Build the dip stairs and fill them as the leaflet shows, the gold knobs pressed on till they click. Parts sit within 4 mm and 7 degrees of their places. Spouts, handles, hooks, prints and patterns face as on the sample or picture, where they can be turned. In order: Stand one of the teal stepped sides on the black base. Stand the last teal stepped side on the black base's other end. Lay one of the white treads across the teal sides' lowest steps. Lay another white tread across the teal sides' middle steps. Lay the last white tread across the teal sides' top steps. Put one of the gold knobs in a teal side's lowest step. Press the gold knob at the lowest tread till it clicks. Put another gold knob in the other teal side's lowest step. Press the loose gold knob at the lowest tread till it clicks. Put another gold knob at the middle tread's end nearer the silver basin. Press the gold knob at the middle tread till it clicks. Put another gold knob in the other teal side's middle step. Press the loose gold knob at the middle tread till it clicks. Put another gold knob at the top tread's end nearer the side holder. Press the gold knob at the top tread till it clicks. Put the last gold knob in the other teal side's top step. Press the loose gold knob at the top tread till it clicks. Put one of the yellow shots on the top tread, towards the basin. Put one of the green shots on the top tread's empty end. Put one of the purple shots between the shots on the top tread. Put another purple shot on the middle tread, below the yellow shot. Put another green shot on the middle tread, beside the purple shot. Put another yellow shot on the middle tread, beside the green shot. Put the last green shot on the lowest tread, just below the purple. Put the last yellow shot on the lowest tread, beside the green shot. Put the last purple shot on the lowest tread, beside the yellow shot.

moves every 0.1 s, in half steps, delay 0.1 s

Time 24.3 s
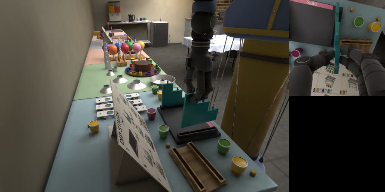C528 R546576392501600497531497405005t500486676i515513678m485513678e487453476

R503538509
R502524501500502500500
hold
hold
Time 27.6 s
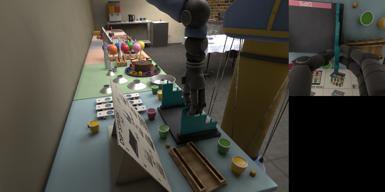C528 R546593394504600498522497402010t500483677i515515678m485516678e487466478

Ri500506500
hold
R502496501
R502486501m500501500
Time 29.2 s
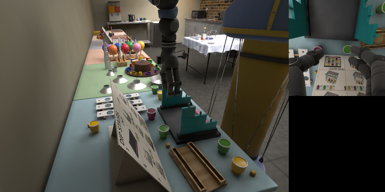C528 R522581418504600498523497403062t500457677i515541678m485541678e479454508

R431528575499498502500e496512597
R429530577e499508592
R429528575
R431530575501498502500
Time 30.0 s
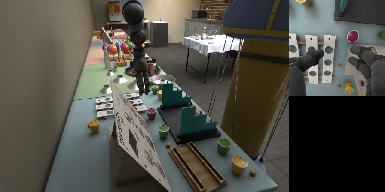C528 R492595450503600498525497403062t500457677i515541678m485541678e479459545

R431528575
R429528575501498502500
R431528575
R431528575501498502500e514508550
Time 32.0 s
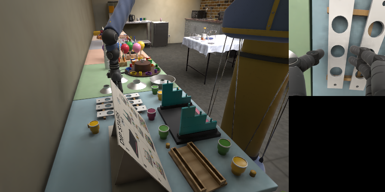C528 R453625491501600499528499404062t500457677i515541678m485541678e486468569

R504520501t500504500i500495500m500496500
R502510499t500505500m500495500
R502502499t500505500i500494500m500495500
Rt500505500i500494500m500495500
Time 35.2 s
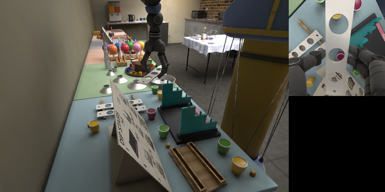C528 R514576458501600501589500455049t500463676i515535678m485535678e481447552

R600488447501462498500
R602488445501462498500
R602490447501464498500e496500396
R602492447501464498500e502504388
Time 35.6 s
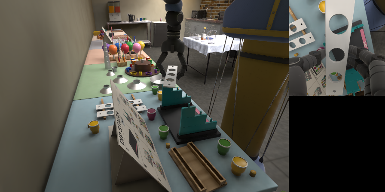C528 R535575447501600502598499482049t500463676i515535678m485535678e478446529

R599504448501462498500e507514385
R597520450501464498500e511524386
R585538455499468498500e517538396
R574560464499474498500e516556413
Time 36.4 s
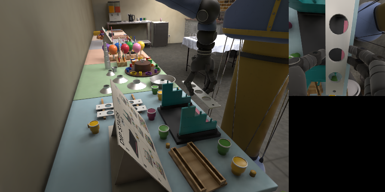C528 R565594431502600503598497521049t500463676i515535678m485535678e484461486

R504562499
R504540501
R502516501
R502502501
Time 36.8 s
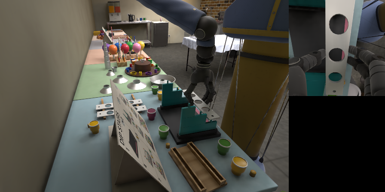C528 R566606431502600503598497522049t500463676i515535678m485535678e485472484

hold
hold
R501502498
R499506498
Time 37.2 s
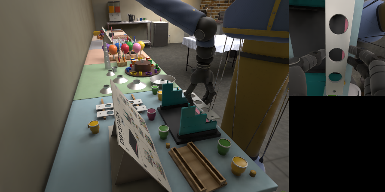C528 R566606431502600503598497522049t500463676i515535678m485535678e485473484

R500506500
R502504501
R502504501
R502506499
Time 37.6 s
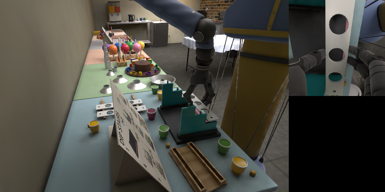C528 R565608431502600503598497522049t500463676i515535678m485535678e485474485

R504506499
R504506501
R502508501
R502512501
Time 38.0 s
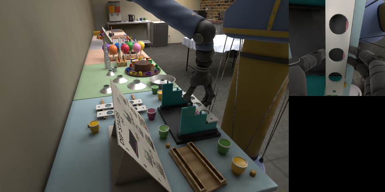C528 R565610431502600503598497521049t500463676i515535678m485535678e486475485

R502514499
R502512499
hold
R502500501
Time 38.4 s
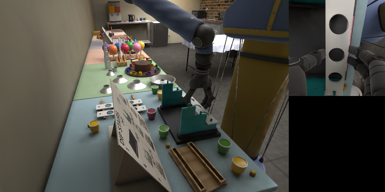C528 R565613431502600503598497521049t500463676i515535678m485535678e486478485

hold
hold
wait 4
R502500501
hold
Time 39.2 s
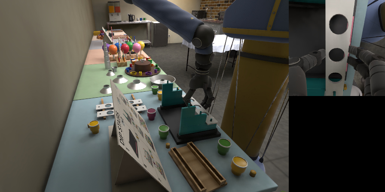C528 R565613431502600503598497521049t500463676i515535678m485535678e486478485

hold
R504498501t500508499i500494499m500494499
Rt500503500i500498500m500498500
R502496501t500499500i500501500m500501500
Rt500498500i500502500m500502500
Rt500497500i500503500m500503500
Rt500496500i500504500m500504500
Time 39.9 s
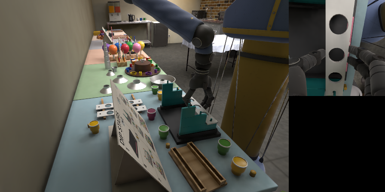C528 R565613431502600503598497521053t500461677i515536678m485536678e486478485

Rt500496500i500505500m500504500
hold
Rt500499500m500502500
R502486499i500501500
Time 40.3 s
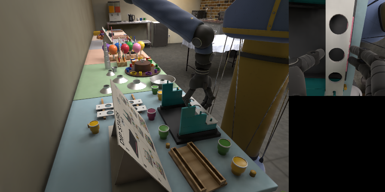C528 R565613431502600503598497521061t500457677i515541678m485540678e486478485

R502470499
R504448499e493462504
R502428501e490442505
R498408501500502500500e488428513
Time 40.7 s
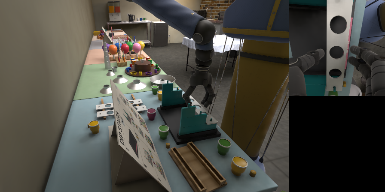C528 R565608431502600502598497522062t500457677i515542678m485541678e485474485

R489398503500506500500e486422527
R474396511500512500500
R457404518502518501500
R436426525502526501500
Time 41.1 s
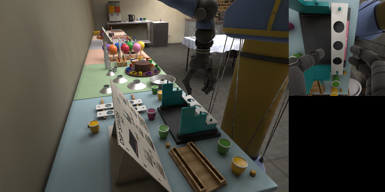C528 R562587432502600501599498517062t500457677i515542678m485541678e482458490

R423452527502534501500
R415476531500538500500e487474607
R417494531499536502500
R415502531501536502500
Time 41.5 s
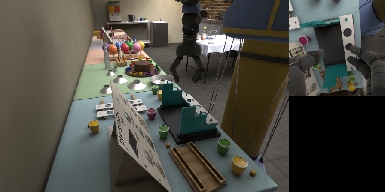C528 R544576439502600501600498491062t500457677i515542678m485541678e478448515

R415506531501536502500
R415508531499536502500
R417508533499536502500e503506589
R415508533499536502500e505504581
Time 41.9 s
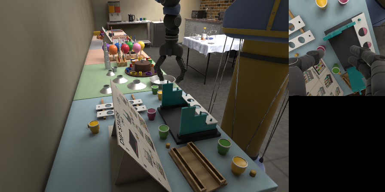C528 R528578444502600501595498469062t500457677i515542678m485541678e478449529

R415508531499536502500e507504575
R418508530499536502500e507502567
R417508531499538502500
R415506531499536502500
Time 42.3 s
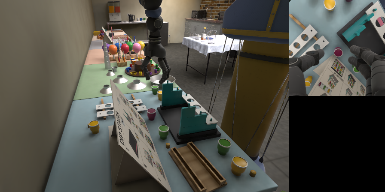C528 R510581451502600500583498445062t500457677i515542678m485541678e479449544

R417510533501536502500
R417508531499536502500
R418508530499536502500e509506540
R417508531499536502500e509506534
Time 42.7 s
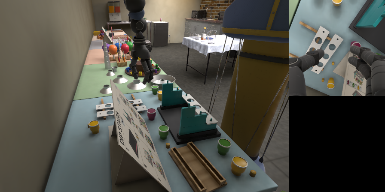C528 R491583458502600500565499424062t500457677i515542678m485541678e481451555

R415512531499536502500e507508531
R417526531500536500500e505520525
R420540528500534500500e502522509
R434558526499530502500
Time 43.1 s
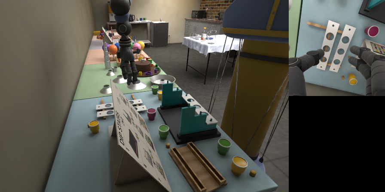C528 R473587464502600499543498410062t500457677i515542678m485541678e483453561

R446570521499524502500
R462582516499518502500
R474586509499514502500e496544478
R488586505e497542476
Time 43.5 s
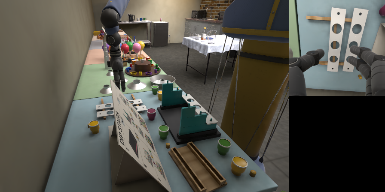C528 R460601469502600499526498403062t500457677i515542678m485541678e482460560

R495578503e497542474
R502558501
R504536499
R504514499
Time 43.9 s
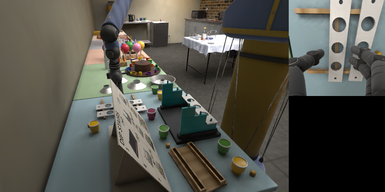C528 R458618470502600499523499403062t500457677i515542678m485541678e482467555

R502502501
R504498501499500502500
hold
hold
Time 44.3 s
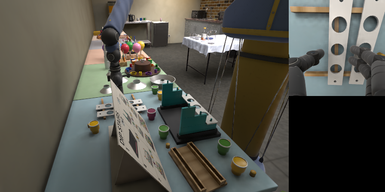C528 R458621470501600499523498403062t500457677i515542678m485541678e482469555

R502496499
hold
R502494499
hold
hold
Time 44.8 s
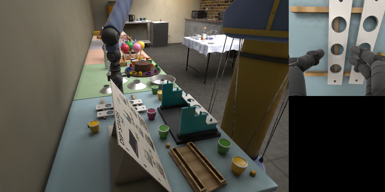C528 R458620470501600499523498403062t500457677i515542678m485541678e482469555

hold
R502508501
R504522501
R503530503
R501530504
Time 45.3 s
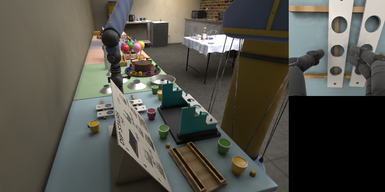C528 R458624470501600499523499403062t500457677i515542678m485541678e482470554

R500524506
R502516507t500504500i500495500m500496500
R501506504t500505500m500495500
Rt500505500i500495500m500495500
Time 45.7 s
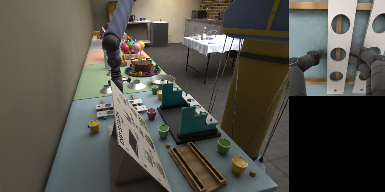C528 R458629471501600499523498403059t500459677i515540678m485540678e482473553

R502498501t500505500i500494500m500495500
Rt500505500i500494500m500495500
Rt500501500i500499500m500499500
Rt500505499i500497499m500497499
Rt500509498i500494498m500494499
Rt500511497i500492498m500492498
R502496499
R502484499t500511497i500491498m500492498e499494498
